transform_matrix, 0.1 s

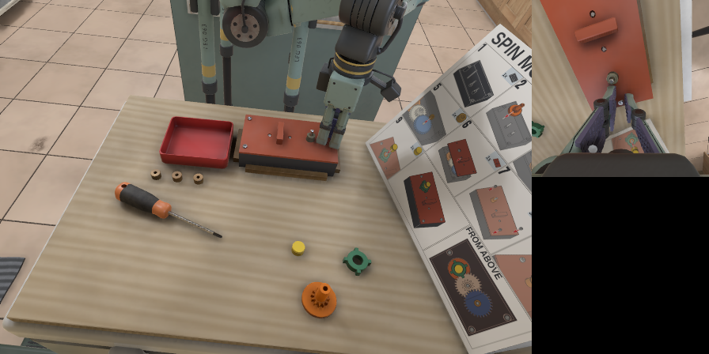R 546 226 79, 0 0 -100, -98 22 0, 14. Base. Camera 1032 135 516, -63 -3 -78, -14 99 7
matrix: -0.222 -0.975 0.002 0.546 -0.975 0.222 -0.003 0.226 0.002 -0.002 -1.000 0.079; gripper: 0.014
base: 0.000 0.000 0.000

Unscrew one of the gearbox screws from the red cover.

matrix: -0.691 -0.723 0.000 0.542 -0.723 0.691 -0.004 0.227 0.003 -0.003 -1.000 0.079
